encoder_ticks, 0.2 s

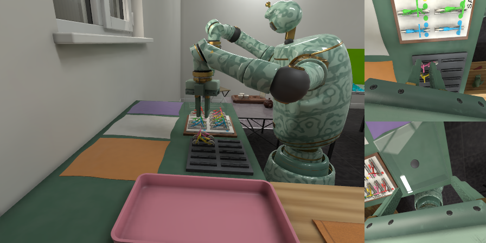R joints 139 25 -98 101 -98 110 -141, 494 -75 198, 0 0 -100, 0 -100 0, 110. L joints 107 68 -76 108 142 -130 -13, 502 359 104, -4 -1 -100, -98 20 3, 19. Torso joints 151. Base. Camera 441 1092 346, 17 -92 -35, -98 -18 1
3628,2328,936,3195,938,3298,442,110,3263,2822,1188,3281,3669,564,1899,19,151,0,0,2048

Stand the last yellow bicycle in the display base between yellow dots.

3628,2327,936,3194,938,3298,442,110,3240,2841,1215,3288,3666,555,1783,19,151,0,0,2048
